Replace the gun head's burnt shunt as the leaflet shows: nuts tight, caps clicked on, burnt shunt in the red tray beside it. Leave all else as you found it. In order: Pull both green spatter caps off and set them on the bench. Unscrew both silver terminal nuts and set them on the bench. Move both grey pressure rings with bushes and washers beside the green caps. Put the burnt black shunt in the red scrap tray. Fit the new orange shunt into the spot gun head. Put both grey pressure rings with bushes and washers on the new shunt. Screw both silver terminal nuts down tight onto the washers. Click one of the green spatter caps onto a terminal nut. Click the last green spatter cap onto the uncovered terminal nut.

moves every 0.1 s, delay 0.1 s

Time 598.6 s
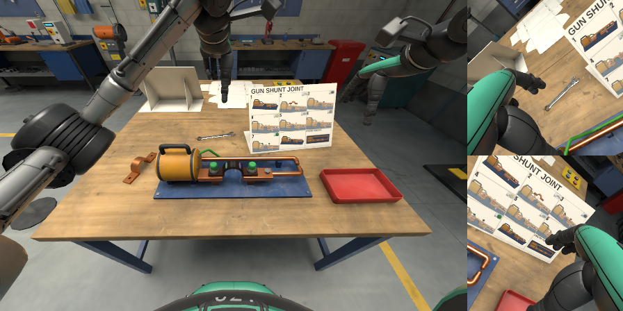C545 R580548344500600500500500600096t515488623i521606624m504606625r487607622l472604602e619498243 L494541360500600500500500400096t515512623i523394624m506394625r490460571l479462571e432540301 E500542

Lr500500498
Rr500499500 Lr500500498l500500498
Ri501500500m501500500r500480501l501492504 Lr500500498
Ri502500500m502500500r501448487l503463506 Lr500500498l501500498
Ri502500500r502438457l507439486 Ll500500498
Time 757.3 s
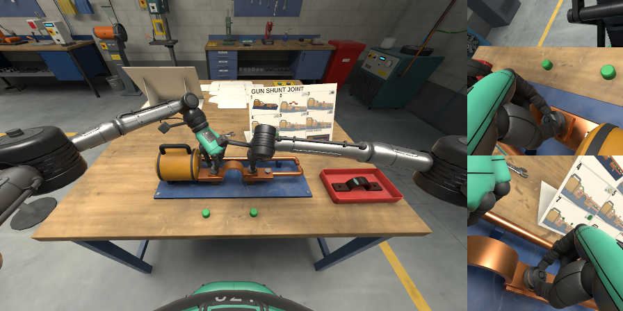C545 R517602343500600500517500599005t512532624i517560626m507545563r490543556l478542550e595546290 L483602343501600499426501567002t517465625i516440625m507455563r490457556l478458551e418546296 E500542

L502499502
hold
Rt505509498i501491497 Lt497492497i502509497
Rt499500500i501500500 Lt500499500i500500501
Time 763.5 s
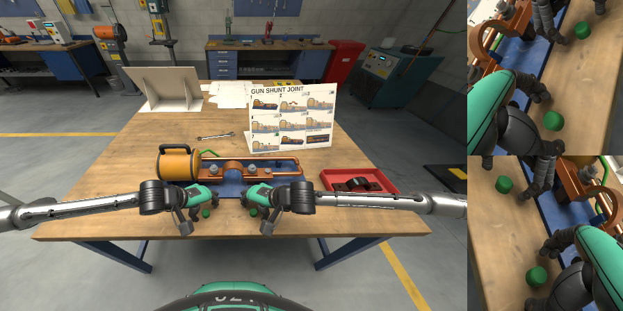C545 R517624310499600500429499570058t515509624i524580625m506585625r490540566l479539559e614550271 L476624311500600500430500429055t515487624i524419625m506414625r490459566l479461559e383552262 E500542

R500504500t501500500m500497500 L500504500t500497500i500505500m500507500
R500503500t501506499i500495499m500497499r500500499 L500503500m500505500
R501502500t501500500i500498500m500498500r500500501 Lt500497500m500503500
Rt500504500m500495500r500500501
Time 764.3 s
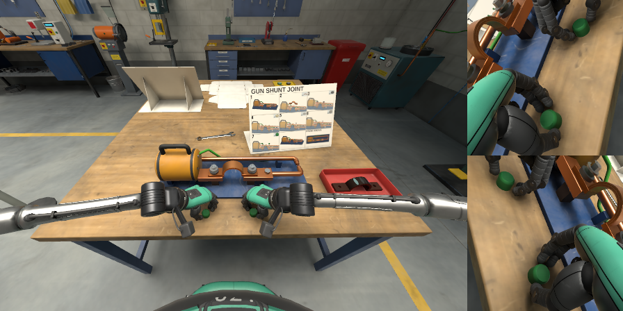C545 R517626310499600501429499570025t516529622i523568624m506570624r490540564l478539558e613551271 L476626311500600500430500429033t516476624i523428625m506429625r490460565l479461559e383553263 E500542

Rt499492502i500503501m500498502 Lt500497500
Rm500496500 Lt500496500i500505500
Ri500502500m500495500 Lt500496500i500507500m500505500
Rm500495500 Lt500496500i500506500m500505500
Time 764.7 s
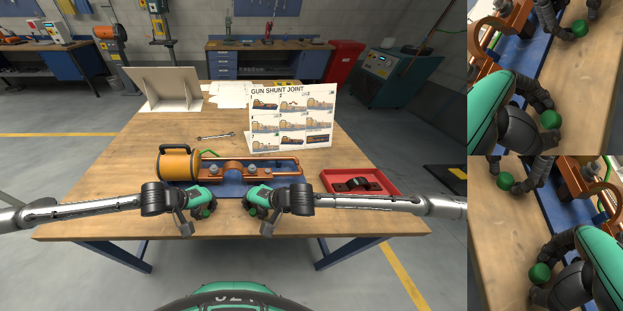C545 R517626310499600501429499570033t515522624i523571625m506568625r490540566l478539560e613551271 L476626311500600500430500429028t515475624i524432626m506432625r490460566l479461560e383553263 E500542

Rm500495500 Lt500496500i500506500m500505500
Rm500495500 Lt500501500i500502499m500505500
Rm500495500 Lt500495499i499504499m500502499
Rm500495500 Lt501483495i498509497m500506497r500500498l500500498
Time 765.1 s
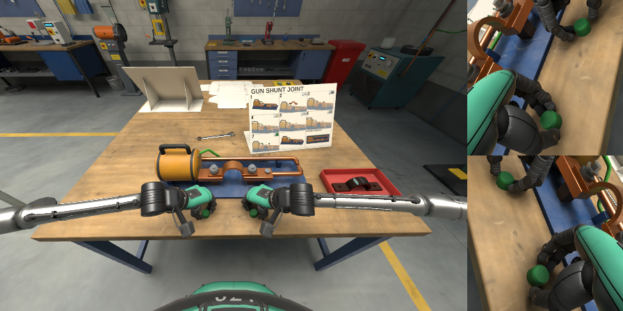C545 R517626310499600501429499570030t515521624i523572625m506562625r490540566l478539560e613551271 L476626311500600500430500429022t515475625i524437626m506437626r490460566l479461560e383553263 E500542

Rm500495500 Lt503472491i498513496m500510495r500500497l501500497
Rm500495500 Lt503474491r500500497
Rm500495500 Li498514495m499512495r500500497l501499497
Rm500494500 Lr500500497
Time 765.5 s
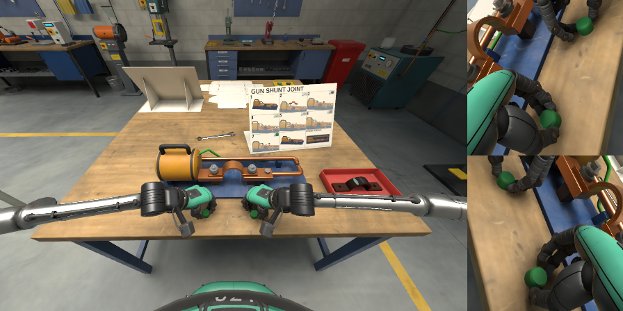C545 R517626310499600501429499570028t515521624i523572625m506556626r490540566l478539560e613551271 L476626311500600500430500429018t515471624i524438626m506437625r490460563l479461557e383553263 E500542

Rt501510499i500496500m500497498r500500499l501500499 Lr500500497l500500498
Rt501517497i500493499m500496497r500500497l501500497 Lr500500497l500500498
hold
R499494500t500514497i499494499m499490496r500500497l501500497 L500495500t503474491i497515495r500499497l500499498
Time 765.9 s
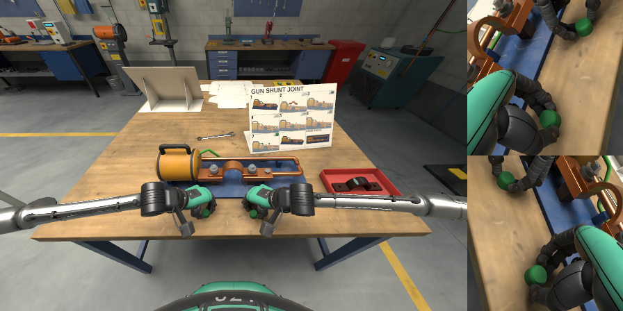C545 R517626310499600501429499570020t516527624i523567625m506556626r490540564l479539558e613551271 L476626311500600500430500429018t515471624i525438625m505437625r490460560l479460554e383553263 E500542

R499484501t500509498i499495499r500500497l501500497 L500484501t503474490m500513494l500499498
R500472507t501506499i499492499m500496499 L501473507t503473490r500499498l500499498
R500465516t502506499i499491498m500498500r500500497l500500498 L503464515r500499498
R499460524t502508498i499491498m500498500r500500497l500500498e499478509 L504460523t503472489i497516494l500499499
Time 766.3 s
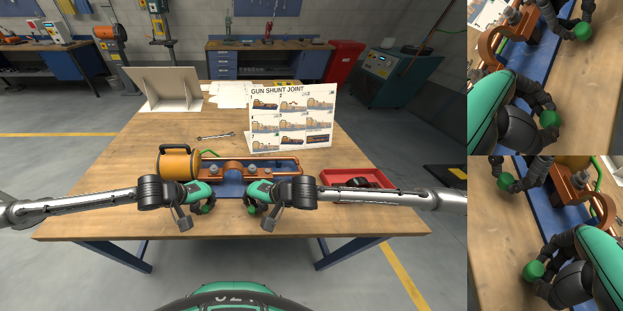C545 R517619312499600501429499570008t515533623i523567625m506546622r490540561l479539555e614548271 L477619313500600500430500429018t515471624i525438626m505437625r490459557l478459552e383551263 E500542

R499458529t503510498i499491498m500497500e497477511 L506458529e506485517
R499458532t503511497m500497499r500501498l500501498e495479511 L506459532r499498499e510485520
R499460535t503512497i499489497m500497499e493483511 L507460535
R500465537t503513496i499488497m500497499e490484513 L507465537
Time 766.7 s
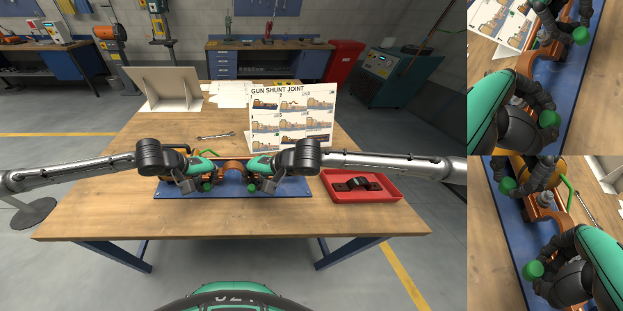C545 R517602324500600501429499570006t515533623i524566626m506543622r491540558l479540552e613540274 L479602324500600499430500429018t515471624i525439626m505437625r490457556l478458551e385545269 E500542

R500472540r499501499l500501499 L508471540501499501500
R500480538t503515495i498487496m499496498 L507480538
R500487532t503517495i497486496m499496498r499501499l500501499 L506487532
R500493521500501500500t504520493i497484495m500495497r500502499 L504493521
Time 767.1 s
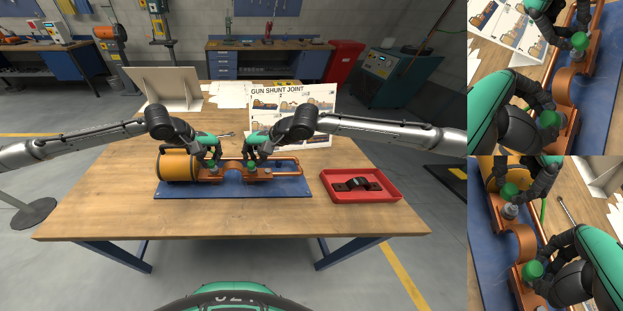C545 R517592339500600500429500570005t515534623i525566626m505541622r490541557l478541551e609535280 L482591340500600499430499429018t515471624i525438626m505437625r489457555l478458551e391542278 E500542

Rt504521492l500501500 L502496510
Rt501517492m501498497
Rt501514493i499493497m500499497
R500500500t498492505i501502503m501512506r500497510l501497509
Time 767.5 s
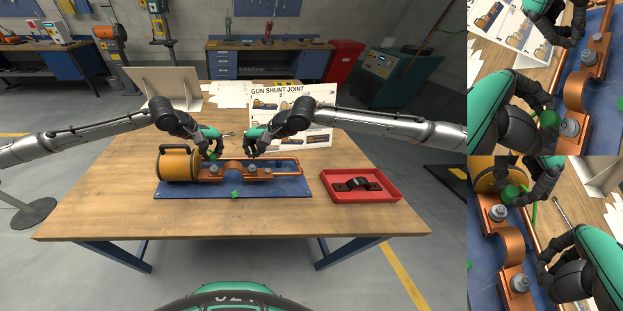C545 R517591343500600500429500571000t517547619i523556623m505539619r490543556l478542551e607534282 L483590344500600500430500429018t515471624i525438626m505437625r489457555l478458551e394542281 E500542

Rt498492505i501501502
Rt498494504i501499501m501509505
Rt498499502i500495500
Rt498501501
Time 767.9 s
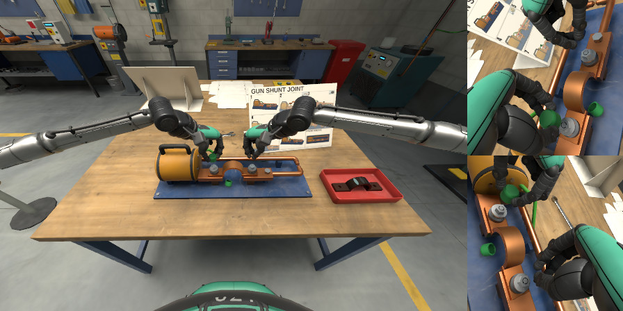C545 R517591343500600500429500571000t517542624i524556625m506549625r490540566l479539560e607534282 L483590344500600500430500429018t515471624i525438626m505437625r489457555l478458551e394542280 E500542

Ri500495500
Rt499504499i499498499m500498499r500500499l500500499
Ri499498499r500500498l500500498
Rr500500497l501500497
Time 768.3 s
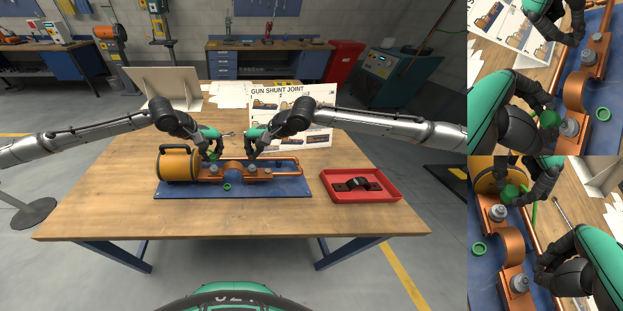C545 R517591343500600500429500571000t516543625i524553626m506550625r490540565l479539559e607534282 L483590344500600500430500429018t515471624i525438626m505437625r489457555l478458551e394542280 E500542

Rr500500497 L500500500
Rr500501498l500501498 L500506500
Rr500501498 L500512500
Rl500501499
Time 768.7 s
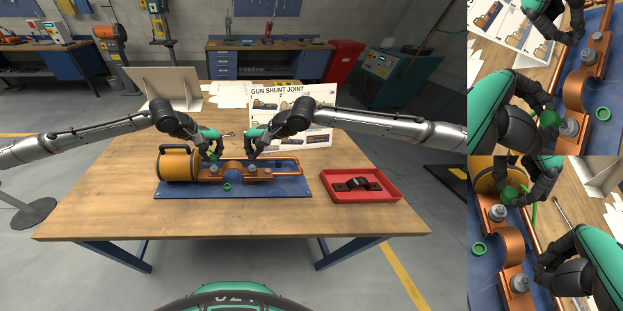C545 R517591343500600500429500571000t516543624i523554626m506550625r490540562l479539556e607535282 L483592344500600500430500429018t515471624i525438626m505437625r489457555l478458551e394542280 E500542

Rr500501499l500500499 L500503500
hold
L500501500
L500508499
L500515499
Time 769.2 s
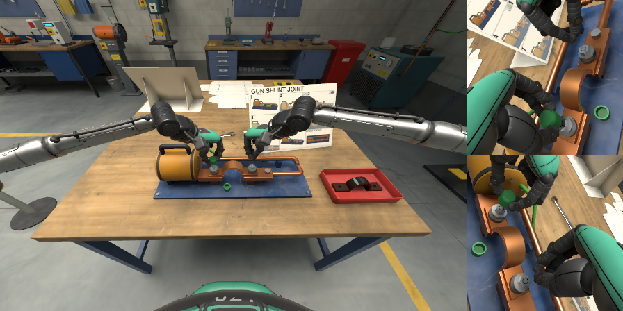C545 R517591343500600500429500571000t516543624i523554626m506550625r490541561l478540555e607534282 L483593344500600500430500429018t515471624i525438626m505437625r489457555l478458551e394543280 E500542

L500517499
L500512500
L500507500
hold
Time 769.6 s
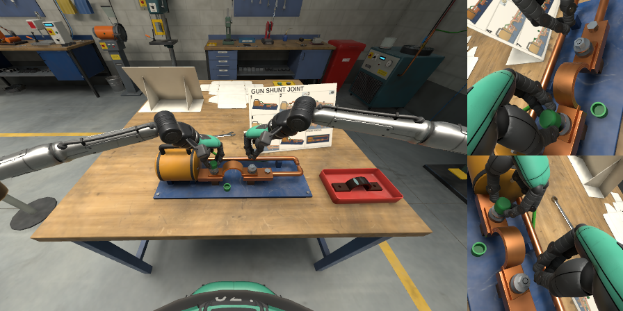C545 R517591343500600500429500571000t516543624i523554626m506550625r490541561l478540555e607535282 L483599343500600500430500429018t515471624i525439626m505437625r489457555l478458551e394545280 E500542

hold
hold
L500503500
L500507500t504472489i496517493
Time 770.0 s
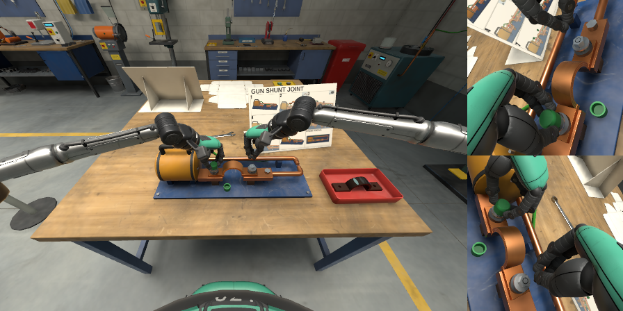C545 R517591343500600500429500571000t516543624i523554626m506550625r490541561l478540555e607534282 L483600344500600500430500429018t515471624i525439626m505437625r489457555l478458551e394546280 E500542

L500509499
L500510499
L499510499
Li497515494
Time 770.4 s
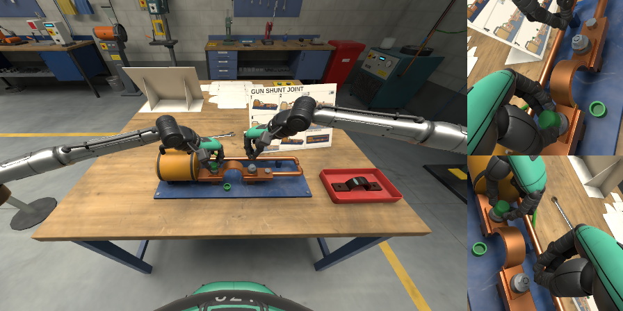C545 R517591343500600501429500571000t516543624i523554626m506550625r490541561l478540555e607535282 L483601344500600501430501429017t515471624i524440625m505438624r489457555l478458551e394547281 E500542

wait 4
R500500502
hold
hold
hold
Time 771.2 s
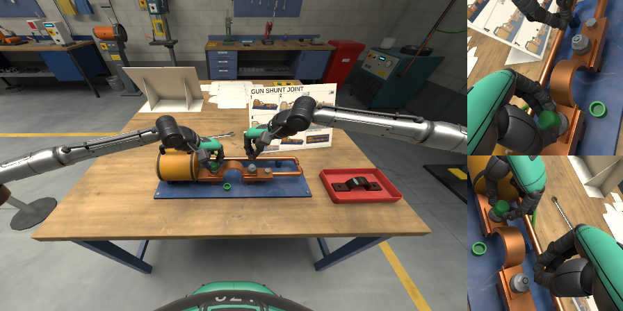C545 R517591343500600501429500571000t516543624i523554626m506550625r490541561l478540555e607535282 L483601344500600501430501429017t515471624i524440625m505438624r489457555l478458551e394547280 E500542

L499505499
L499502499
L499499500
L500497500
hold
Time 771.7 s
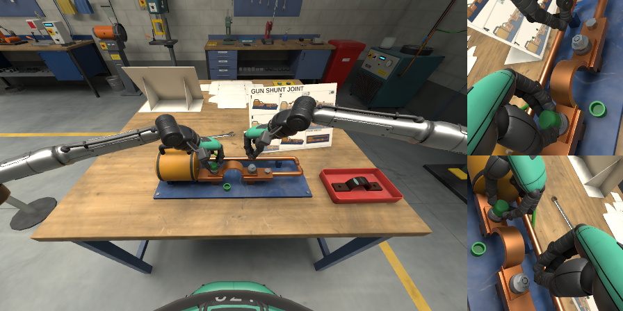C545 R517591343500600500429500571000t516543624i523554626m506550625r490541561l478540555e607534282 L483601343500600500430500429018t515471624i524439625m505438624r489457555l478458551e394546280 E500542

L500497499
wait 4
R500500498
R500499497
hold
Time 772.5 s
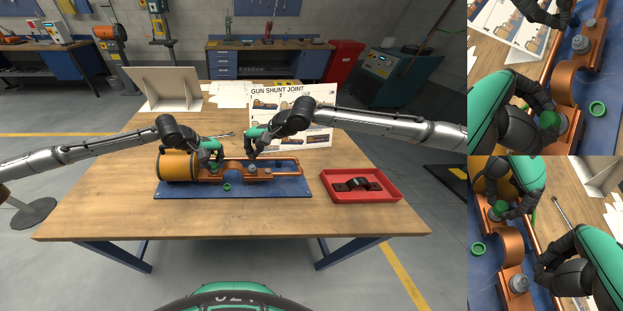C545 R517591343500600500429500571000t516543624i523554626m506550625r490541561l478540555e607534282 L483601343500600500430500429018t515471624i524439625m505438625r489457555l478458551e394546280 E500542

R500499499
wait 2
Lt502478492i497512496m500509496
Lt501492498i499504499m500503499
Lt500501500i500499500m500499500
L499496500t500501500m500499500
L500488500t500501500i500499500m500499500
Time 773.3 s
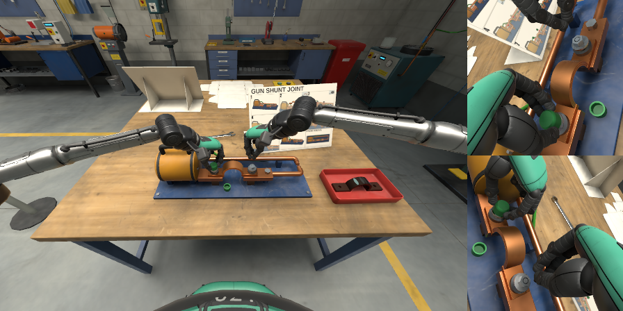C545 R517591343500600500429500571000t516543624i523554626m506550625r490541561l478540555e607534282 L483601343500600500430500429020t515473624i524438626m505436625r489457555l478458551e394546280 E500542

L499478499t500502500i500499500m500498500
L498469497t500505500i500494500m500495500r500501501l500501501
L495465495t500510500i500488500m500489500l500500503
L491464489t500513500i500484500m501485500r500502506l500501504e491484493
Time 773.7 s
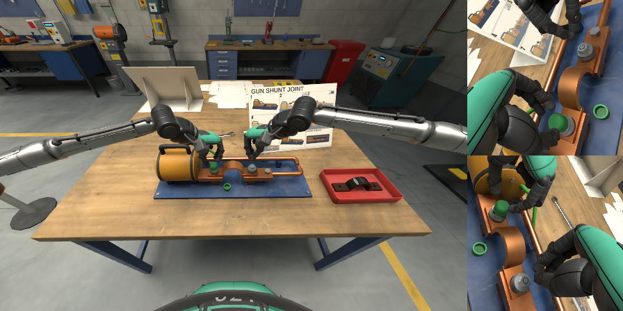C545 R517591343500600500429500571000t516543624i523554626m506550625r490541561l478540555e607535282 L482593343500600500430500428026t515475624i524435626m505434625r490457556l478458551e393544280 E500542

L485465483t500513500i500485500m501486500r500501504l501502506e485483486
L479469476r500501507l501502503e480485478
L473473470m500496500l501500502
L470476467r500501504l500500502
